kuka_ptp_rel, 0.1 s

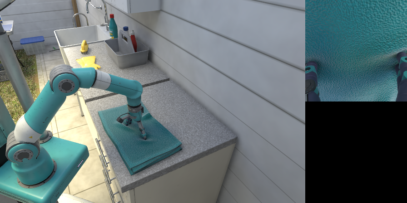R joints -45 35 86 -19 69 -123, 372 309 894, 0 1 -100, -85 52 0, 106, tips 0 -64 122, 10 63 123, -10 64 123. Torso joints 490. Camera 671 -350 1578, -25 77 -58, 95 31 0

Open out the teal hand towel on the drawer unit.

PTP_REL {A1 0.38, A2 -1.89, A3 3.36, A4 0.57, A5 -1.86, A6 0.79}
